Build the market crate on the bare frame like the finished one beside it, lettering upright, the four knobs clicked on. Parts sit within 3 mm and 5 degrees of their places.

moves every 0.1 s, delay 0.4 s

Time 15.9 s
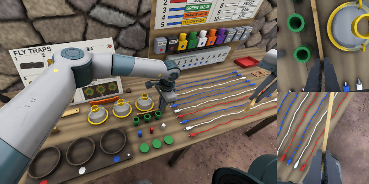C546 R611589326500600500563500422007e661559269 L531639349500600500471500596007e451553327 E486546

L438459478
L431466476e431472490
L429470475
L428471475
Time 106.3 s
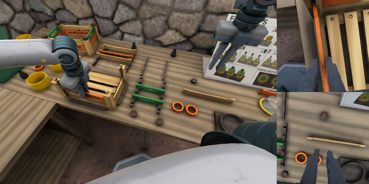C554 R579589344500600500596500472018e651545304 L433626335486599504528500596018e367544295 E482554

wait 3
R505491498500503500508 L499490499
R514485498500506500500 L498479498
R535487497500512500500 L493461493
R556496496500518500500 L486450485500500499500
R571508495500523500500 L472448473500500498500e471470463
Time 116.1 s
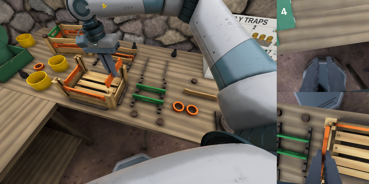C554 R472601344517598493405518527007e545536361 L371589276500600500528500596018e337544201 E482554

hold
hold
hold
R503499500
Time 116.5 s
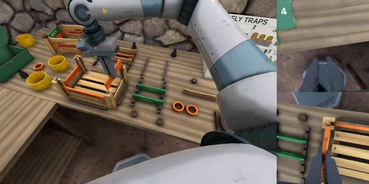C554 R472602344516598493405517527007e545537362 L371589276500600500528500596018e337544201 E482554

R504499500
hold
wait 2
R501505499
R501511499
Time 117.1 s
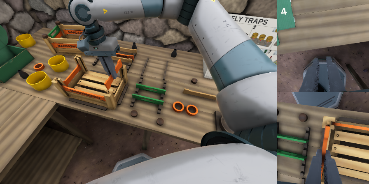C554 R472602344516598493405517527007e546537362 L371589276500600500528500596018e337544201 E482554

R501512499
R501508500501500500500
R501504501
R500502500502500500500
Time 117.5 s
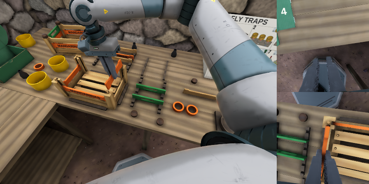C554 R472603344516598493405517527007e546537362 L371589276500600500528500596018e337544201 E482554

R500502501502500501500
R500502501502500504500
R501502500503500507500
R501503499503500511500
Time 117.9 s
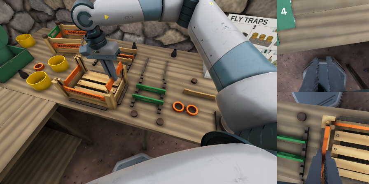C554 R472606344516598494405517527007e545539362 L371589276500600500528500596018e337544201 E482554

R502506499504500511500
R503508498503500510500
R502506498502500507500
hold
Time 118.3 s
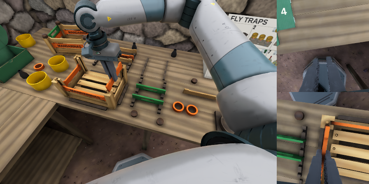C554 R472607345510599498404510528007e549540362 L371589276500600500528500596018e337544201 E482554

R501500499
hold
hold
R502510500
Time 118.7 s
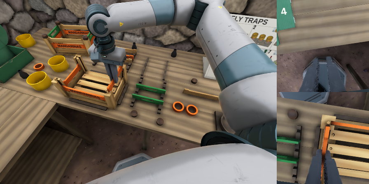C554 R472610344500600501404500528007e555543363 L371589276500600500528500596018e336544201 E482554

R502522500
R501534500
R501538500e499521501
R501532500
R501523500500500500511
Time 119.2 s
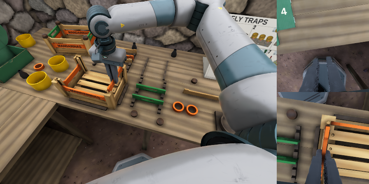C554 R472613344500600500404500528007e555545363 L371589276500600500528500596018e337544201 E482554

R501512500
R501506499
hold
hold
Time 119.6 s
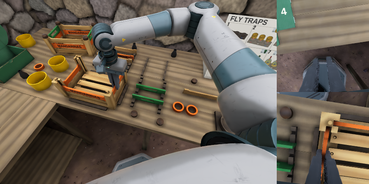C554 R472624345501600500404500528018e555551363 L371589276500600500528500596018e337544201 E482554

hold
R501488499
R503476499500498500500
R509464498500490501500
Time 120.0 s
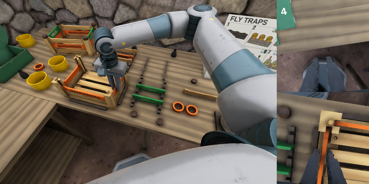C554 R472626344501600500404501528018e554552363 L371589276500600500528500596018e337544201 E482554

R518460496500480501500
R528467493500470500500
R535480491500463500508
R538492491500460500500
R538499491500459500500
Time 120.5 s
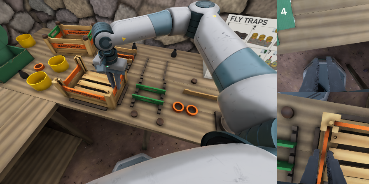C554 R473618344500600500402500522018e557547363 L371590276500600500528500596018e337544201 E482554

R536502491500459499500
R535503491500459499500
R535505491500459499500e533504495
R535506492499460500500e534504493
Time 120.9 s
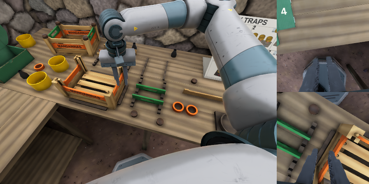C554 R483612342500600501401500486026e565544362 L371589276500600500528500596018e337544201 E482554

R536510492499460500500
R535513492499461500500
R530518492500465500500
R524521494500470500500
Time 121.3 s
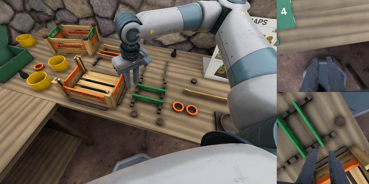C554 R496613339500600501423500437026e579546360 L371590276500600500528500596018e337544201 E482554

R515521496500479499500
R508518498500487499500
R503511499500493500500
R501505499
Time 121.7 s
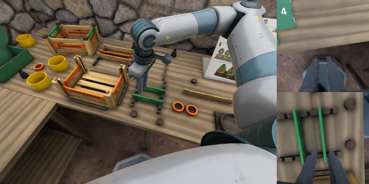C554 R506618336499600500457500410026e590551358 L371589276500600500528500596018e336544201 E482554

hold
hold
hold
R500510498
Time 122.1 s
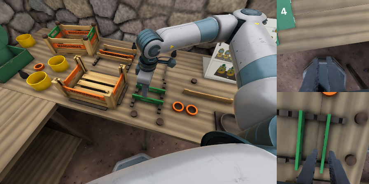C554 R509624336500600500472500404026e591554357 L371589276500600500528500596018e336544201 E482554

R500521497
R500532497e497518500
R500535498
R501530499
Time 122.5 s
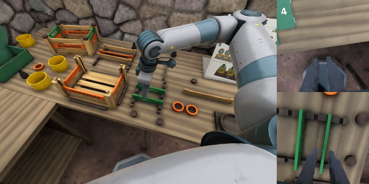C554 R509624336500600500472500404026e591554357 L371589276500600500528500596018e336544201 E482554

R501521499
R501511499
hold
hold
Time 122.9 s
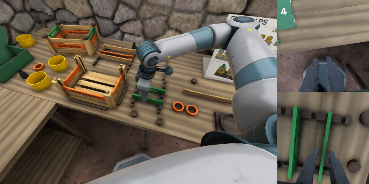C554 R509634335500600500472500404026e591559357 L371589276500600500528500596018e336544201 E482554

R501499500500500500474
hold
R501499500
hold
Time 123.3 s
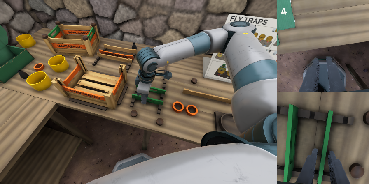C554 R509638335500600500472500404026e590563357 L371589276500600500528500596018e336544201 E482554

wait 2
R501492499
R501483499
R500469499500495500500
R498460500499488500500
R491453501498478500500
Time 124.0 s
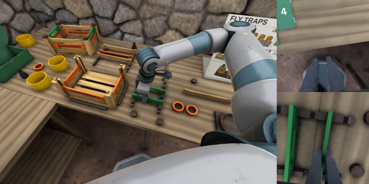C554 R509638335500600500472500404007e590563357 L371589276500600500528500596018e336544201 E482554

R485453503496470500500
R479457505496465499500e476472508
R475462506496463499500e470475508 Le500499503
R473467506496463498500e464478508
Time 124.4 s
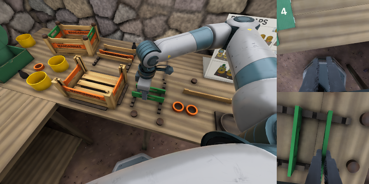C554 R508628335500600500480500402007e590555357 L371589276500600500528500596018e336544201 E482554

R472471506496463498500 Le500504503
R471472507496463498500
R470475508497462498500
R469478509497462497500
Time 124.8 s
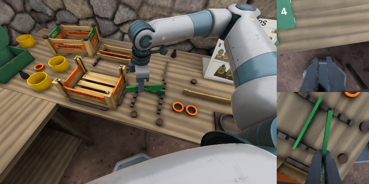C554 R502617337501600496515496401007e583549359 L370591276500600500528500596018e336544201 E482554

R467478509498462497500
R464480510498463497500e451487501
R464484510498465497500e451477497
R467495510499469497500e455482496
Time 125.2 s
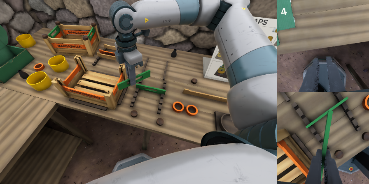C554 R491605340508599493559489420007e567542362 L371589276500600500528500596018e336544201 E482554

R473505509500474498500
R484513506500482499500
R493514503500489500500
R499510501
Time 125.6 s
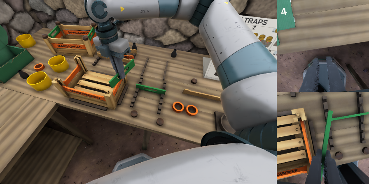C554 R478599343515599494587484452007e550535362 L371589276500600500528500596018e337544201 E482554

hold
hold
hold
hold
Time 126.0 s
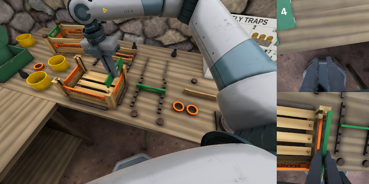C554 R473603346517598497594483471007e545537361 L371589276500600500528500596018e337544201 E482554

hold
R502501498
R501503497
R501507496
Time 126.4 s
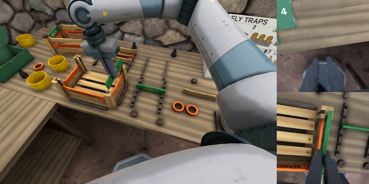C554 R472603346517598497594483472007e545537362 L371589276500600500528500596018e337544201 E482554

R501509497
R501509498
R501506498499500500500
R500503498
R500501498498500501500
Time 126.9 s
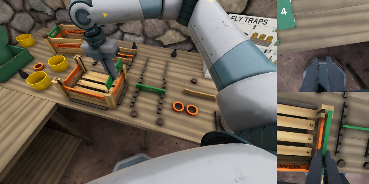C554 R472605345517598497594483472007e544539362 L371589276500600500528500596018e337544201 E482554

R499501499499500503500
R500501500500500505500
R501502500502500508500
R502503500503500510500
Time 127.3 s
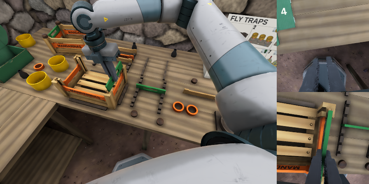C554 R472607344517598496594482472007e544540362 L371589276500600500528500596018e337544201 E482554

R502506500503500511500
R502509500503500510500
R502514499502500507500
R502519499
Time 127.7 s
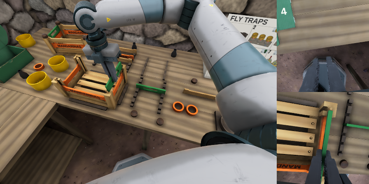C554 R472608345511599497595488472007e549541362 L371589276500600500528500596018e337544201 E482554

R502519499
R501515500
R501508500
hold
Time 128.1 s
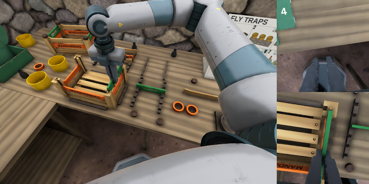C554 R472612345501600500596499472007e555545363 L371589276500600500528500596018e336544201 E482554

hold
hold
R502500499500500500511
hold
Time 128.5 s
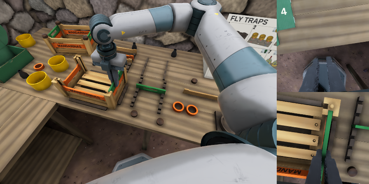C554 R472617345500600500596500472007e555548363 L371589276500600500528500596018e337544201 E482554

hold
hold
hold
hold
hold
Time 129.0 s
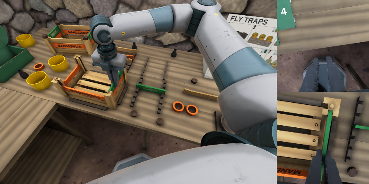C554 R472617345500600500596500472007e555548363 L371589276500600500528500596018e337544201 E482554

R501499500
hold
hold
R501489499 L506491502500500500508
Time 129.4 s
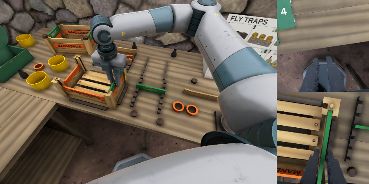C554 R472617345500600500596500472018e555548363 L371589276500600500528500596018e337544201 E482554

R503477499 L513484506
R511459499 L532483515
R524449500 L551489524
R544451500e542471495 L565498531e501471568
R563463500e559477492 L572505534
R575475499 L574510534
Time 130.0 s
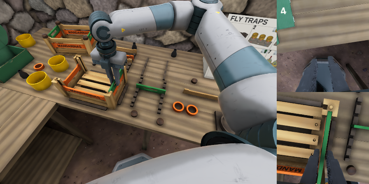C554 R473611345500600500596500472018e556545363 L375585278500600501528499596026e336541206 E482554

R580482499 L574512534
R581484499 L574513534
R582486499 L573513535e532483589
R582486498 L574514535e539485588
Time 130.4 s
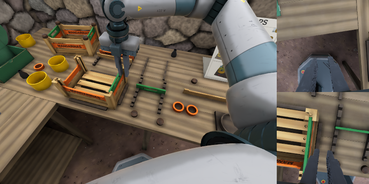C554 R490597345500600500596500472018e574536360 L396586289499600500528500596026e338532230 E482554

R582486498 L574513535e545487585
R582486498 L574513535e550492581
R582486499 L573513535e555496576
R581486499 L573513535e559499571
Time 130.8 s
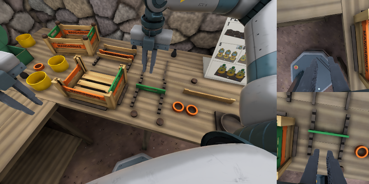C554 R517592345500600500596501472018e601536351 L420591301499600500528500596026e347525260 E482554

R581486499 L572514535e562502565
R580487499 L572513536e566504560
R577490498 L571514536e567508554
R567498498 L572513536e568508548
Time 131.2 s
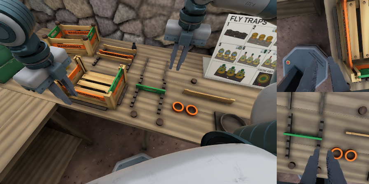C554 R545588345499600500596501472018e627539334 L445596312499600499528501596026e365523287 E482554

R554506498 L571513536e568510542
R535512499 L571513535e570510537
R519513499 L571514535
R507509499 L571515536
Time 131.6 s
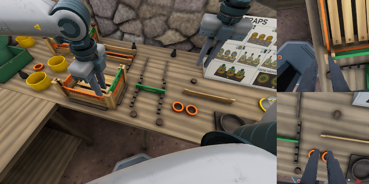C554 R570585345499600500596501472018e645543313 L469600325499600499528501596026e387524306 E482554

L570517536
L567522534
L562528531
L548534525
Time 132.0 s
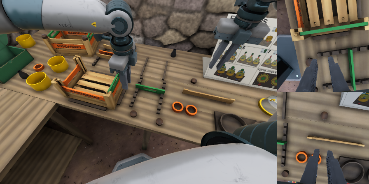C554 R580589345500600500596500472018e650546305 L493605337499600499528501596026e411528318 E482554

L534537518
L517532510
L507524505
L501513501
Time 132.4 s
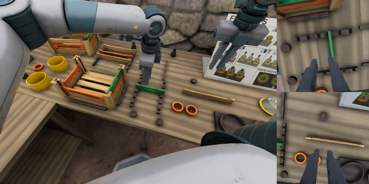C555 R580589344500600500596500472018e650546304 L514614347499600499528501596026e434535323 E482554

hold
hold
hold
R499499499
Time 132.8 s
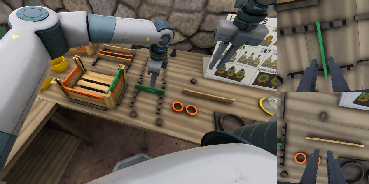C555 R580589344500600500596500472018e650546304 L519623350500600500528500596026e439542324 E482554

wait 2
L499499499
R498499498
R497499498
hold
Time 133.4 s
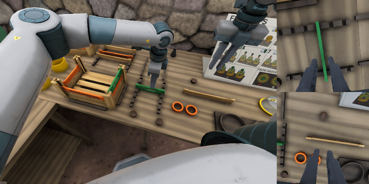C555 R580589344500600500596500472018e650546305 L519624350500600500528500596026e439542324 E482554

hold
hold
L499500499
L500509499
L500520499500499500500
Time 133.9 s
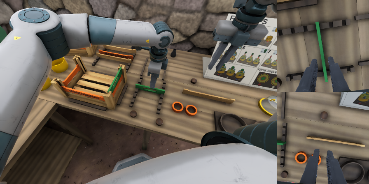C555 R579589344500600500596500472018e650546305 L519624350500600500528500596026e439542324 E482554

L500530498
L499533499
L499528499
L500520499
L500511498
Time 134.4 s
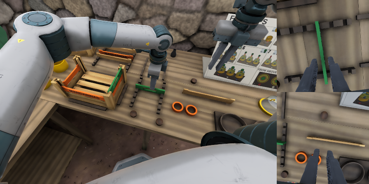C554 R579589344500600500596500472018e650546305 L519628350500600500528500596026e439544324 E482554

hold
hold
L499499499500500500474
hold
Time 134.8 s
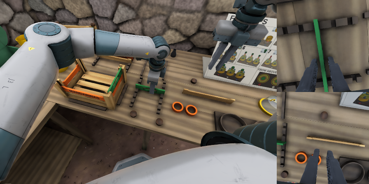C555 R579589344500600500596500472018e650546305 L519638350500600500527500596026e440551325 E482554

hold
hold
hold
hold
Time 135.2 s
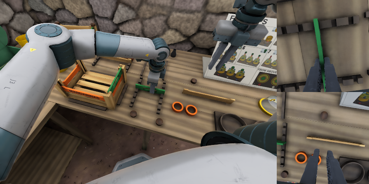C555 R579589344500600500596500472018e650546305 L519638350500600500527500596007e440551325 E482554

L500490499
L499479499
L498461499501497500500
R499498498 L494447499501492500500e494465498
L485434501501486500500e486457496
L473429504502480500500e475453493
L456435507502476500500e461457490
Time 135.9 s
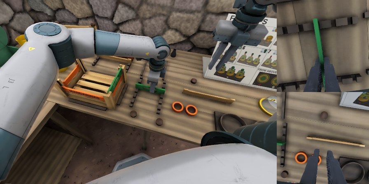C555 R579589344500600500596500472018e650546305 L519634350500600500527500596007e440547324 E482554

L441446509503473500500
L428462511503471501500
L421475513503469501500
L417485513503468502500
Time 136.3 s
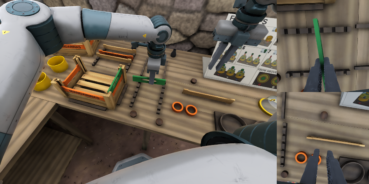C555 R579589344500600500596500472018e649546305 L514613351500600502510498599007e431532322 E482554

L415490513503467502500
L414492513503466503500
L414493513503466503500
L414493512502467503500e456492476
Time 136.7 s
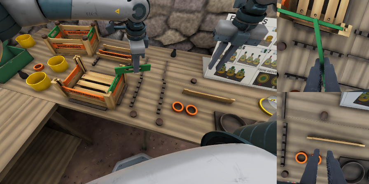C555 R579589344500600500596500472018e650546305 L490601356498600506476494597007e411524317 E482554

L414494512502467503500
L414493512502468504500
L415493512502470504500
L415495512502472504500
